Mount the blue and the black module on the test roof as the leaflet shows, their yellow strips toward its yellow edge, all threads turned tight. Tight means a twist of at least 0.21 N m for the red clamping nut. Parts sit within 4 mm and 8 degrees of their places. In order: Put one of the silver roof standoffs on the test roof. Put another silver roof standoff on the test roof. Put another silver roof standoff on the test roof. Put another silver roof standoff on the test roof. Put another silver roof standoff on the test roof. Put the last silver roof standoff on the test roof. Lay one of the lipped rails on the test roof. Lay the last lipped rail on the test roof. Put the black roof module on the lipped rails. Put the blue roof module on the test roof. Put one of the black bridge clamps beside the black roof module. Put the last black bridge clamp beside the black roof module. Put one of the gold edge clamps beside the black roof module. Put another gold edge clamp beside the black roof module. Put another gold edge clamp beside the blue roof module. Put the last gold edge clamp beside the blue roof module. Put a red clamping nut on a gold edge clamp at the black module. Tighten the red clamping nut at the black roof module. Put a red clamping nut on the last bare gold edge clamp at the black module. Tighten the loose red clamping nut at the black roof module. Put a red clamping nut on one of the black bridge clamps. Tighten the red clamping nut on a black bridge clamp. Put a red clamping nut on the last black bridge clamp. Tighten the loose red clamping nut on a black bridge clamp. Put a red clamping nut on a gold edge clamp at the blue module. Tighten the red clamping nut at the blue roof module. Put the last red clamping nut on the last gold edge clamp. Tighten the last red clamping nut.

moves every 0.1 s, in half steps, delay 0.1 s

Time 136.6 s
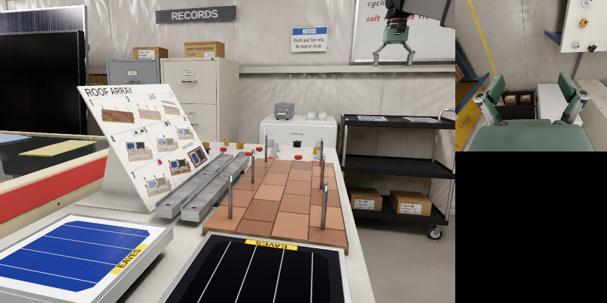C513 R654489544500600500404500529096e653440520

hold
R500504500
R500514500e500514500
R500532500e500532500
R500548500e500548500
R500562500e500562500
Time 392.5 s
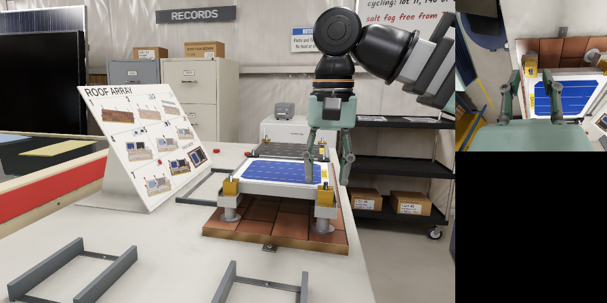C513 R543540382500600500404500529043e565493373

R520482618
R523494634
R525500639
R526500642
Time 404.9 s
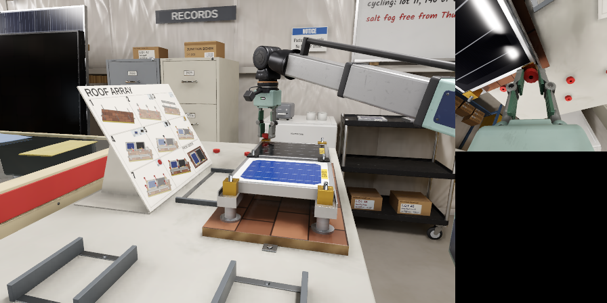C513 R535542498500600500432500573026e549491479

R500502500500636500500
R500502500500636500500
R500502500500636500500
R500502500500636500500
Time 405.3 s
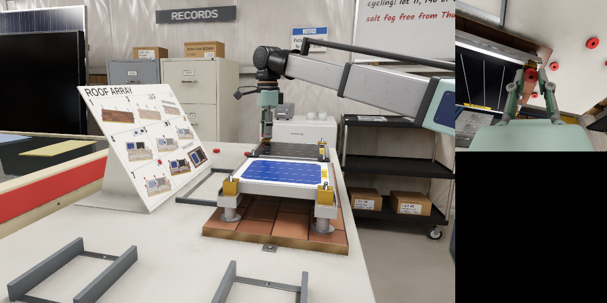C513 R535542498500600500503500600026e549491479

R500502500500630500510
R500502500500594500508
R500502500500552500500
hold
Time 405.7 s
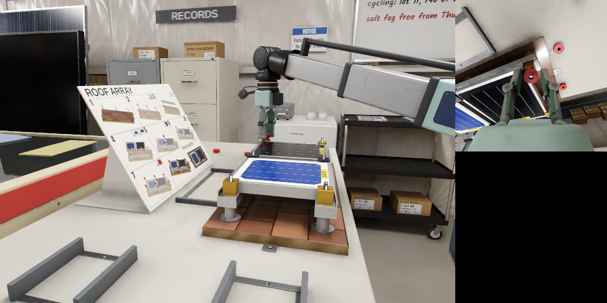C513 R535542498500600500564500577036e549491479

R500500500500498500500
R500500500500458500500
R500500500500414500500
R500500500500382500500
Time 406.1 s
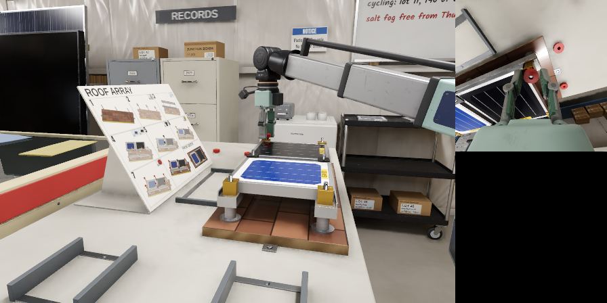C513 R535542498500600500558500582034e549491479

R500500500500370500500
R500500500500366500500
R500500500500364500500
R500500500500364500500
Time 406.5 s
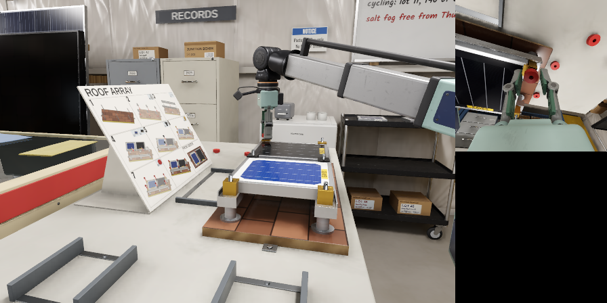C513 R535542498500600500488500599034e549491479

R500500500500364500500
R500500500500364500500
R500500500500362500500
R500500500500362500500
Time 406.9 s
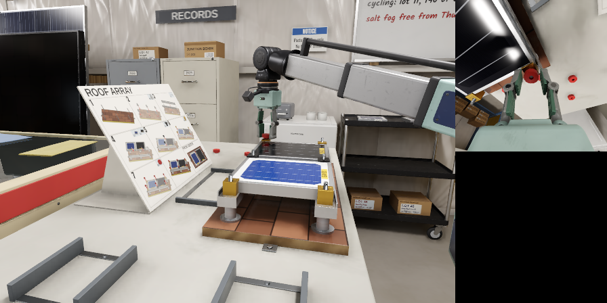C513 R535542498500600500422500562034e549491478

R500500500500364500500
R500500500500364500500
R500500500500364500500
R500500500498364499500
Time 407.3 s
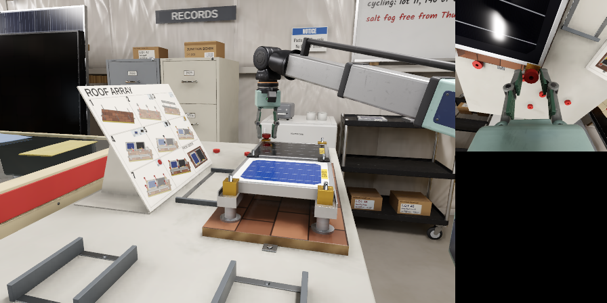C513 R535542498500600500401500489034e549491478

R500500500498364499500
R500500500500362500500
R500500500500362500500
R500500500500364500500
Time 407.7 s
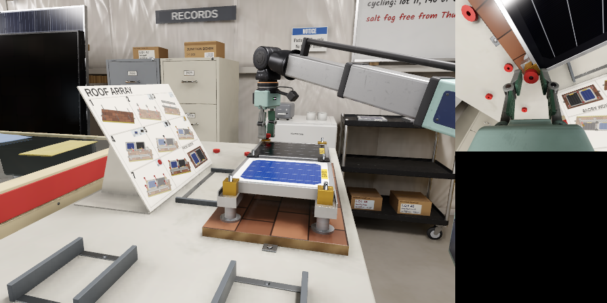C513 R535542498500600500438500422034e549491479

R500500500500364500500
R500500500500364500500
R500500500500364500500
R500500500500364500500
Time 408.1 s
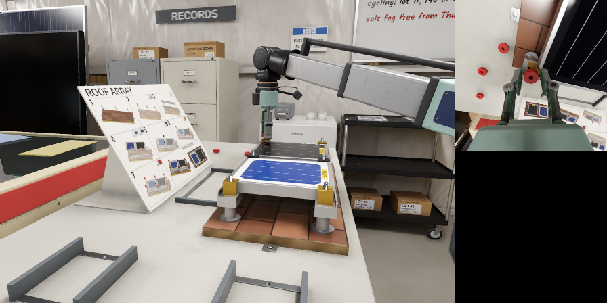C513 R535542498500600500511500401034e549491479

R500500500500364500500
R500500500500362500500
R500500500500362500500
R500500500500362500500
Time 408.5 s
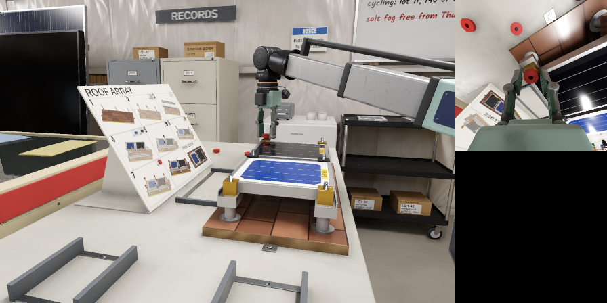C513 R535542498500600500578500437034e549491479

R500500500500364500500
R500500500500364500500
R500500500500372500500
R500500500500406500500
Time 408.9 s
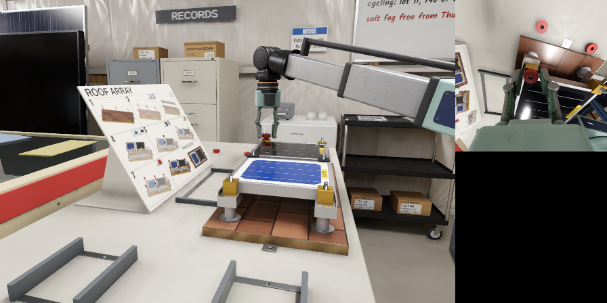C513 R535542498500600500600500510034e549491479

hold
hold
R500500500500494500486
hold
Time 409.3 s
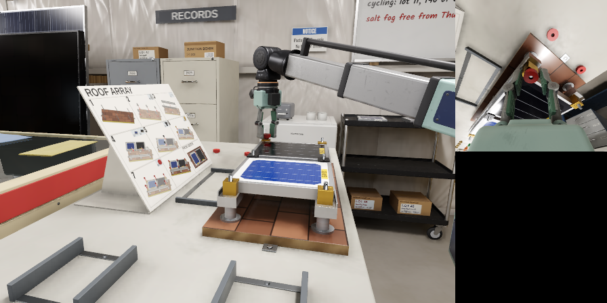C513 R535542498500600500591500540034e549491479

hold
hold
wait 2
R500500500500544500490
R500500500500588500500
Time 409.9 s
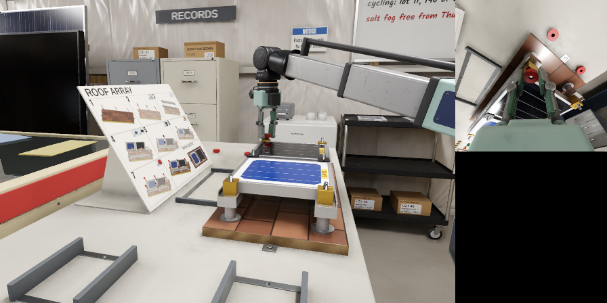C513 R535542498500600500591500541026e549491479

R500500500500622500500
R500500500500632500500
R500500500500636500500
R500500500500636500500
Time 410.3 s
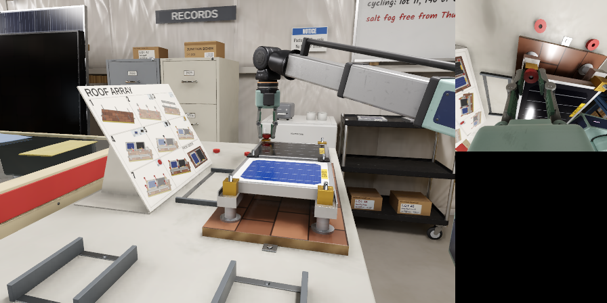C513 R535542498500600500599500485026e549491479

R500500500500636500500
R500500500500636500500
R500500500500636500500
R500500500500638500500
